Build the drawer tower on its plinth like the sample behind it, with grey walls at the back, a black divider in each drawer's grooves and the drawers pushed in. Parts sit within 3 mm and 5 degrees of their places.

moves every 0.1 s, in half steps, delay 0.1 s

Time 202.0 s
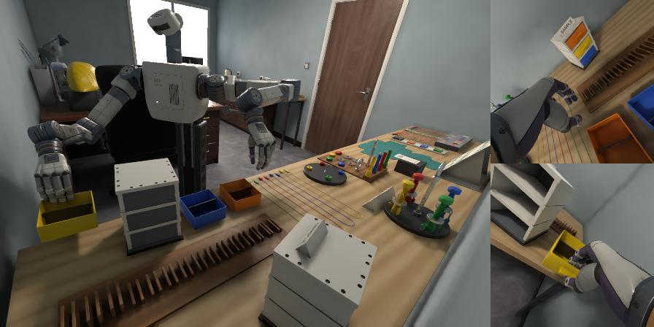C526 R371607392518595475557470424015t515530625i522560625m504560625r488570622l472572609e325593493 L516583421501600495449504586030t515476624i523431625m506431625r490460566l479461560e552531513

R518464601502512500500
R526470602502512500500
R536474601502514500500
R544478600502514500500
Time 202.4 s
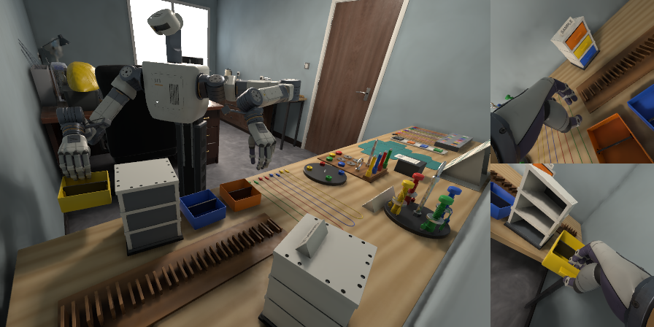C526 R375600413515596475550471418015t515530625i522560625m504560625r488570622l472572609e318599505 L516583421501600495449504586030t515476624i523431625m506431625r490460566l479461560e552531513

R551484595502512500500
R559488590502512500500
R572494582502512500500
R582500569502510500500
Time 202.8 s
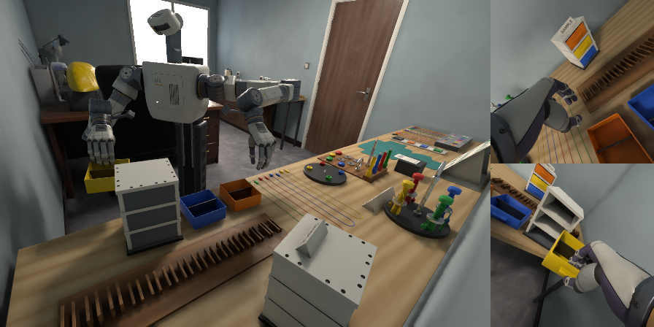C526 R386597432512596474542471414015t515530625i522560625m504560625r488570622l472572609e321605512 L516583421501600495449504586030t515476624i523431625m506431625r490460566l479461560e552531513

R592512544
R595520519500504500500e560512479
R580522493e536494466
R556516477500500500500e514480460
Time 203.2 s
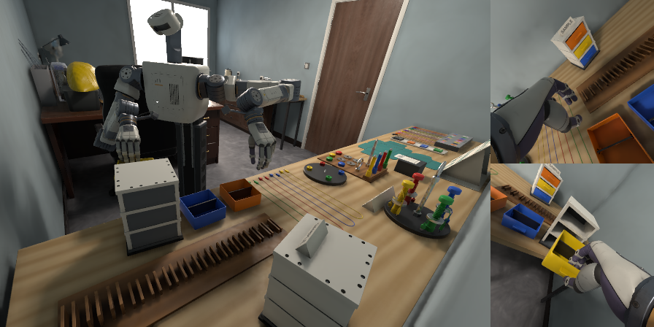C526 R404600440511596474538472412015t515530625i522560625m505560625r488570622l472572609e333610511 L517583421501600495449504586030t515476624i523431625m506431625r490460566l479461560e552531513

R528510481e503484473
hold
hold
hold
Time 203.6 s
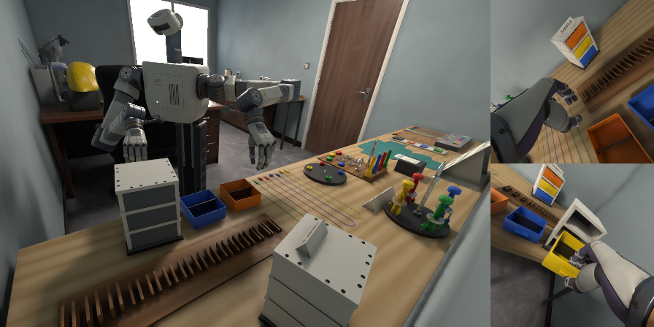C526 R410601437511596475538472412015t515530625i522560625m505560625r488570622l472572609e335607505 L516583421501600495449504586030t515476624i523431625m506431625r490460566l479461560e552531513

hold
hold
hold
hold
R502500498500502498500
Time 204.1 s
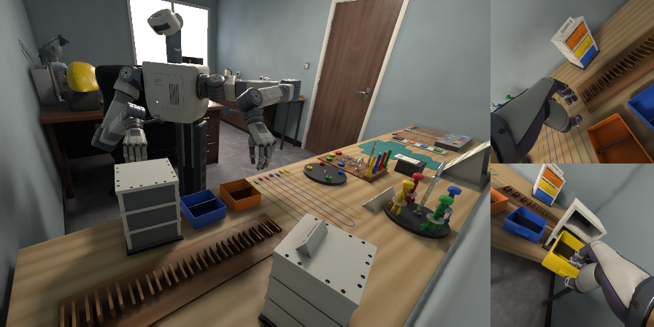C526 R410601437511596475538472412015t515530625i522560625m505560625r488570622l472572609e335607505 L516583421501600495449504586030t515476624i523431625m506431625r490460566l479461560e552531513

R504502496500504496500
R511500491500504496500
R518500486
R522498483
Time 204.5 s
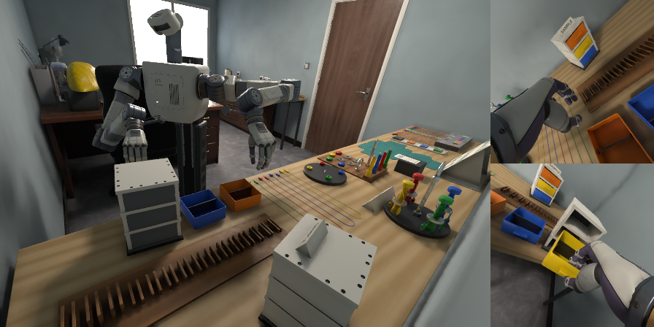C526 R411602436512596475536472411015t515530625i522560625m505560625r488570622l472572609e336608505 L516583421501600495449505586030t515476624i523431625m506431625r490460566l479461560e552531513

R522498483
R518498478498496500500
R513500472498494500500
R506500465500492498500
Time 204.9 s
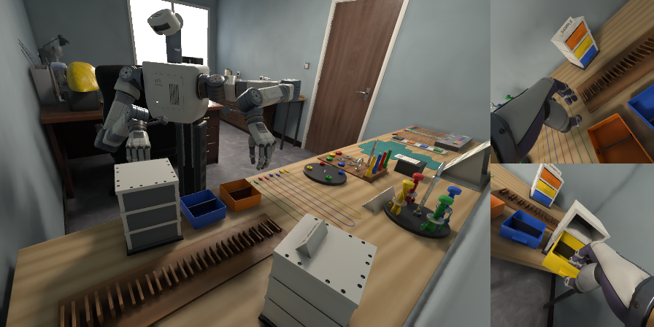C526 R415602432513596474536472411015t515530625i522560625m505560625r488570622l472572609e340607502 L517583421501600495449504586030t515476624i523431625m506431625r490460566l479461560e552531513

R505500459500490498500
R507500455500488500500
R509500453500490500500
R513500452498492500500
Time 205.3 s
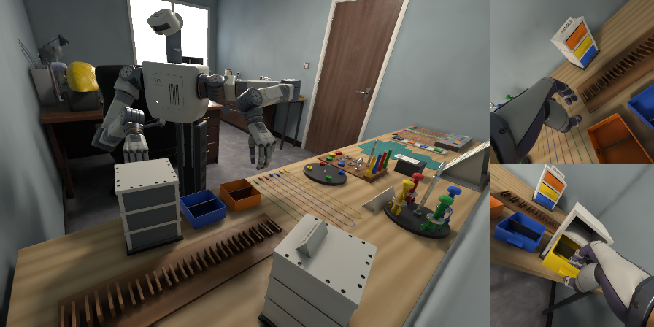C526 R417602424515596476542472414015t515530625i522560625m505560625r488570622l472572609e340604498 L516583421501600495449505586030t515476624i523431625m506431625r490460566l479461560e552531513

R515500458498494500500
R511500475
hold
hold
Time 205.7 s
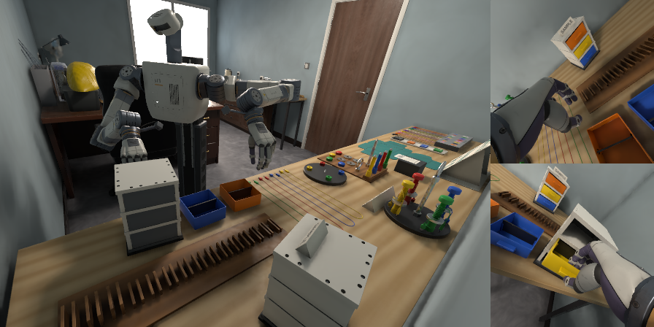C526 R419602416515596476546472416015t515530625i522560625m505560625r488570622l472572609e343600493 L517583421501600495449504586030t515476624i523431625m506431625r490460566l479461560e552531513

R498498500
hold
hold
R500500500
hold
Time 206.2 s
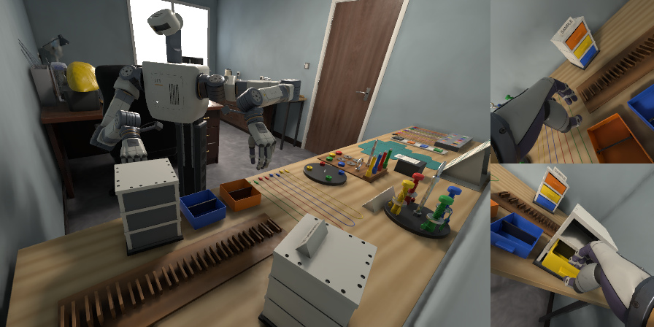C526 R419602415515596476546471416015t515530625i522560625m505560625r488570622l472572609e343600493 L516583421501600495449504586030t515476624i523431625m506431625r490460566l479461560e552531513

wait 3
R500500500
hold
hold
R500502502t499502500i499500500m500501500
Rt499500500i500499500m500499500
R500500500t500498500i500502500m500502500r500502500l500502500
R500496500500500498500t500496500i501504500m500504500r500505500l500505500
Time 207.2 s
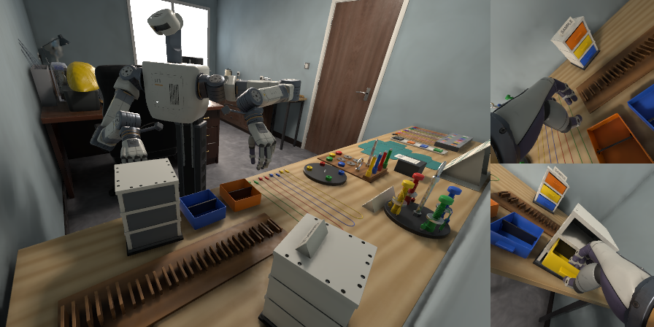C526 R419602416515596476546471416017t515528625i521561626m504561625r488570622l472572609e342601493 L516583421501600495449504586030t515476624i523431625m506431625r490460566l479461560e552531513

R498488502491500495500t500494500i500508500m500508500r500506500l500506500
R497478508483500492500t500495499i500507500r500501500l500502500
R489474523481500488500t500499499r500496500l500496500e467514528
R477476541481500488500e443506531
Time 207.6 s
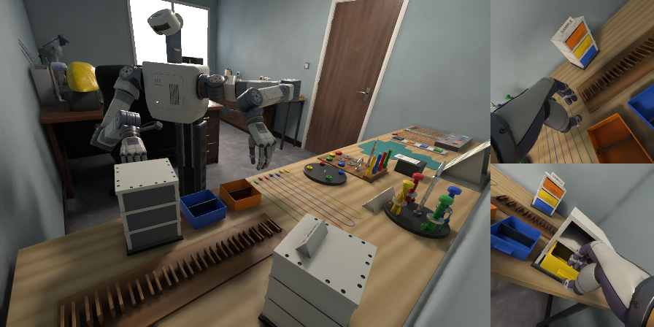C526 R419600416518594470545465418030t515523625i522568626m504568625r488575622l472577609e341602495 L517583421501600495449504586030t515476624i523431625m506431625r490460566l479461560e552531513

R468496558491500495500i499500500l500496500e438506537
R465518564504500504500
R479544545515502510500
R494560515519502512500
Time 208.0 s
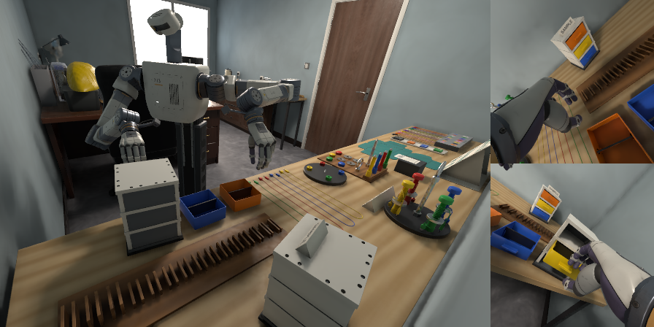C526 R413598426522591464544458420030t515524624i521569625m504569625r488570622l472572609e330604502 L516582421501600495449505586030t515476624i523431625m506431625r490460566l479461560e552531513

R512550482515502510500
R522532463509500507500
R527512453504500504500
R525504453
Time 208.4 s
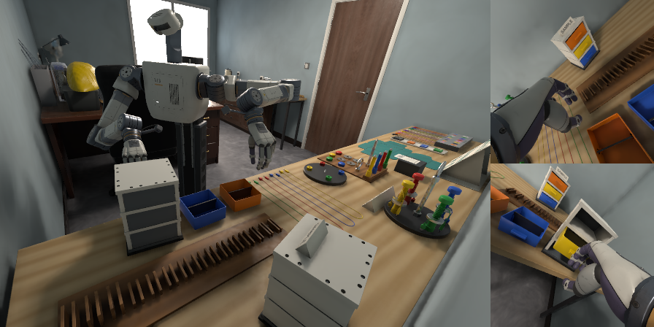C526 R414608425515595473545469416030t515524624i521569625m504569625r488570622l472572609e333604501 L516583421501600495449504586030t515476624i523431625m506431625r490460566l479461560e552531513

R523498457
R520498463
R515498472
R510500481
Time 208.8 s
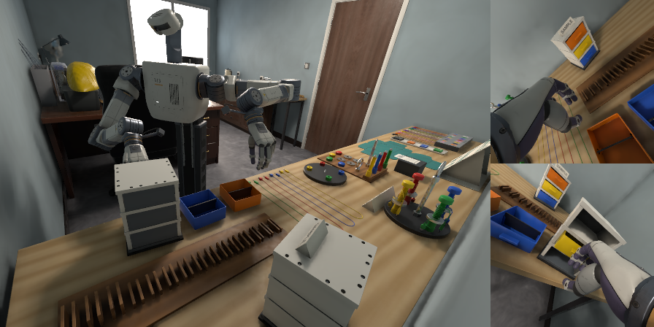C526 R419609417514596474545471416030t515524624i521569625m504569625r488570622l472572609e339601495 L516583421501600495449505586030t515476624i523431625m506431625r490460566l479461560e552531513

R505500491
hold
hold
Rm499501500
hold
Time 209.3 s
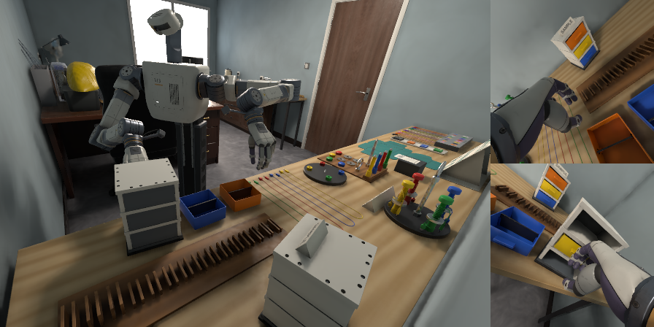C526 R420609414515595474545470416030t515524624i521569625m504569625r488570622l472572609e341600494 L516583421501600495449504586030t515476624i523431625m506431625r490460566l479461560e552531513

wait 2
R486492518
R468480534m501500500
R437468531
R413462512
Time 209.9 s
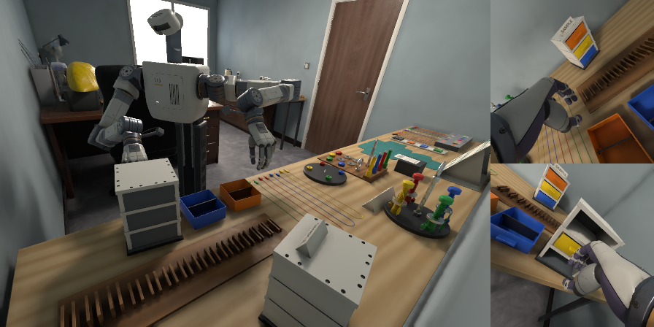C526 R417607417515595474545470416030t515524624i521569625m504570625r488570622l472572609e338601495 L517583421501600495449504586030t515476624i523431625m506431625r490460566l479461560e552531513

R396466492500500500500
R397474480
R413482478e435472512
R433488480
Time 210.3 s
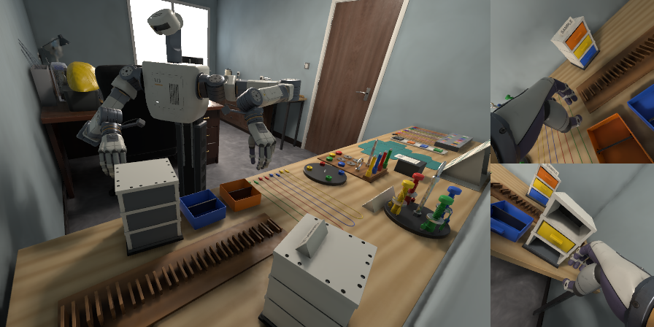C526 R398600417515595474545470416030t515524624i521569625m505569625r488570622l472572609e323598499 L516583421501600495449504586030t515476624i523431625m506431625r490460566l479461560e552531513

R462494488
hold
R500500498
hold
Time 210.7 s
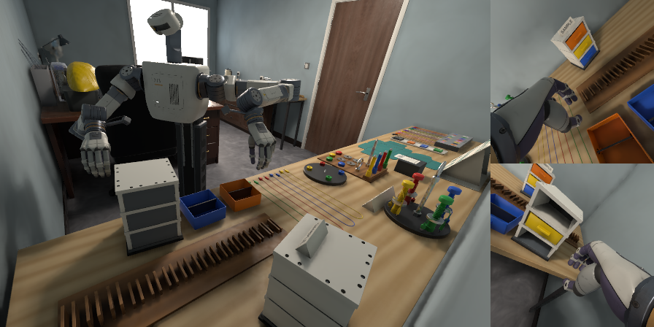C526 R388598415515595474545470416030t515524624i521569625m505569625r488570622l472572609e317594500 L516583421501600495449505586030t515476624i523431625m506431625r490460566l479461560e552531513

hold
B495504502
B487511507
B476520511
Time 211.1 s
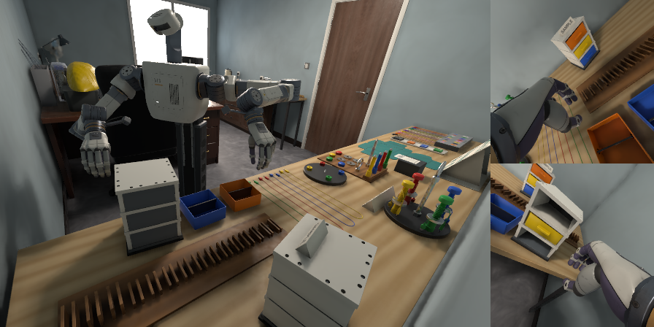C526 R389599415515595474545470416030t515524624i521569625m505569625r488570622l472572609e318594500 L517583421501600496449504586030t515476624i523431625m506431625r490460566l479461560e553531513

B467527515
B461534519
B456540522
B453543523
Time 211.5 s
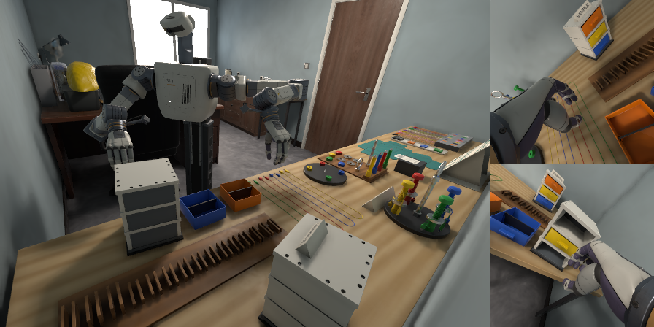C526 R408598424516595474549470418030t515524624i521569625m505569625r488570622l472572609e333594506 L536582436501600495445505584030t515476624i523431625m506431625r490460566l479461560e567531529

B452545524
B454545524
B457544522
B462540520
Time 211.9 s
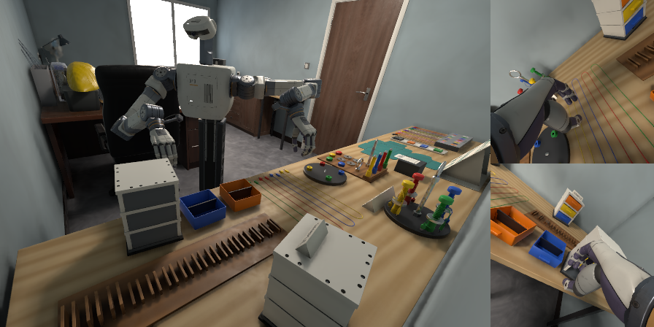C526 R440598440517595476554470422030t515524624i521569625m505569625r488570622l472572609e359594516 L566583461502600495440505580030t515476624i523431625m506431625r490460566l479461560e591531556

B469534517
B477526513
B484518509
B493508504
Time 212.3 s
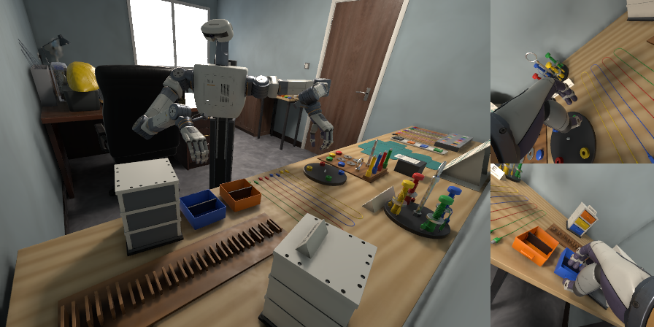C526 R464598452518595476558470425030t515524624i521569625m505569625r488570622l472572609e379594524 L589583479501600495436504576030t515476624i523431625m506431625r490460566l479461560e609531576

hold
hold
hold
hold
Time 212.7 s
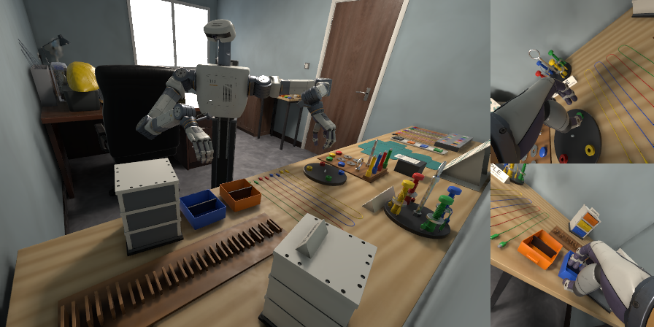C526 R466599453519595477559470425030t515524624i521569625m505569625r488570622l472572609e381594525 L591583481502600496435504576030t515476624i523431625m506431625r490460566l479461560e611531578

hold
hold
hold
R493496473
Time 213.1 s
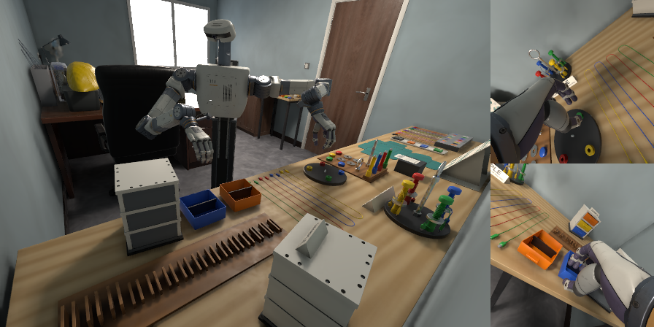C526 R467598453519595477559470425030t515524624i521569625m505569625r488570622l472572609e381594525 L591583482502600496435504576030t515476624i523431625m506431625r490460566l479461560e611531578

R488492447
R481504420
R477526406498498500500
R477548404
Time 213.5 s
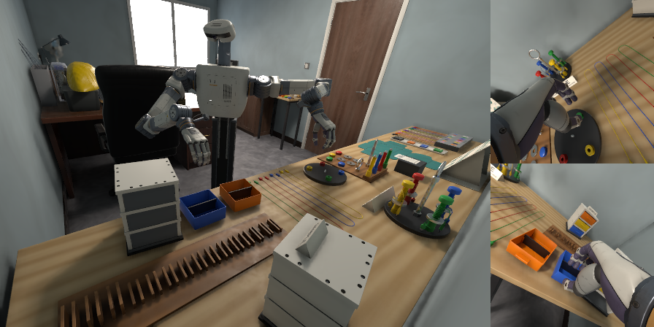C526 R464598444519595477559470425030t515524624i521569625m505569625r488570622l472572609e382591521 L591583482502600496435505576030t515476624i523431625m506431625r490460566l479461560e611531578

R480560414
R485566443
R493560471
R497540490
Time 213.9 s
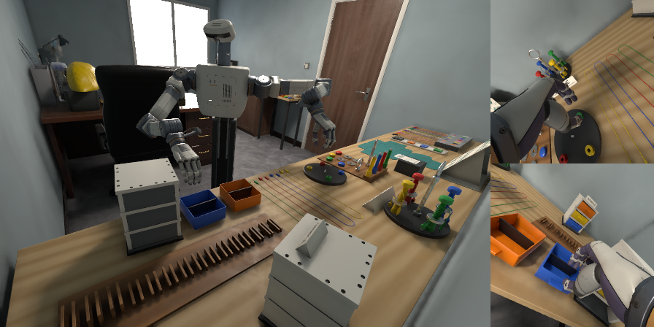C526 R460609426519595477560470426030t515524624i521569625m505569625r488570622l472572609e386589518 L591583481502600496435504576030t515476624i523431625m506431625r490460566l479461560e611531578

hold
hold
hold
hold
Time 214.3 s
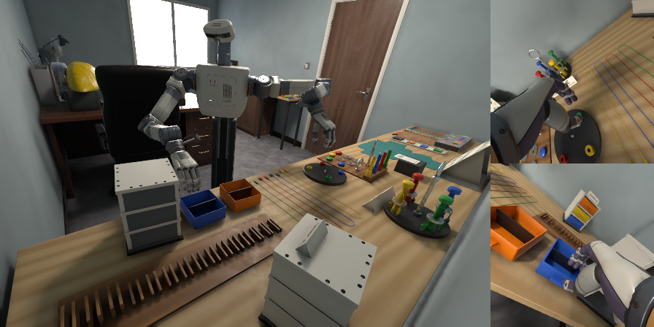C526 R460614425519595476560469426030t515524624i521569625m505569625r488570622l472572609e387591519 L591583482502600496435504576030t515476624i523431625m506431625r490460566l479461560e611531578

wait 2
R500512502
R498522504
R498530502
R500530500
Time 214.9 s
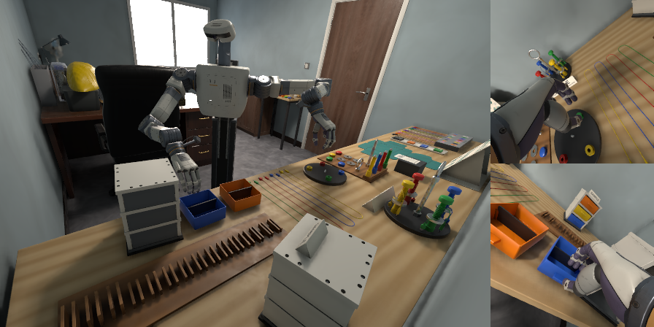C526 R460617426519595476560469426030t515524624i521569625m505569625r488570622l472572609e387591519 L591583482502600496435504576030t515476624i523431625m506431625r490460566l479461560e611531578

R502532500
R500530500
R500520500
hold
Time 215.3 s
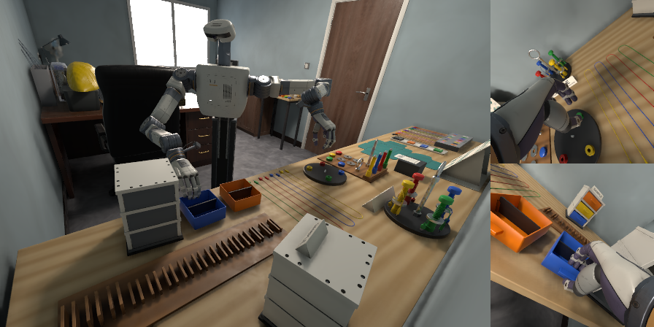C526 R459623426519595476560469426030t515524624i521569625m505569625r488570622l472572609e388593521 L591583482502600496435504576030t515476624i523431625m506431625r490460566l479461560e611531578

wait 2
Rt501509500i500493500m499493500
hold
Ri500493500m500493500
Rt500504500
